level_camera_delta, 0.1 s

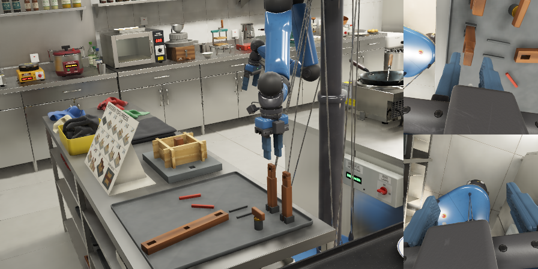R 225 520 2397, -21 97 15, 60 0 80, 94. L 187 508 1319, 1 100 -1, -90 0 -44, 29. Base. Camera 719, -2 31 95, 100 7 0

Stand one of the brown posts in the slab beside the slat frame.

R500499497500500500500 L500502497500500500500 B507485500
